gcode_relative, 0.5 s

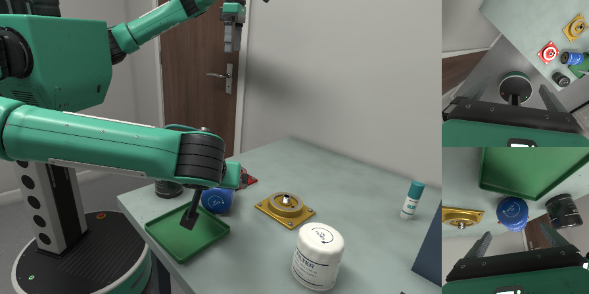R 706 -253 91, -9 78 -62, -99 -11 1, 110. L 638 118 357, 0 0 -100, 0 -100 0, 110. Camera 850 -747 396, -25 89 -40, 96 28 3

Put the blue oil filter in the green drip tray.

T1 G91 G1 X-2.7 Y25.2 Z-47.8 A0.0 B0.0 C0.0 S101.5
T2 G91 G1 X0.1 Y0.4 Z-0.1
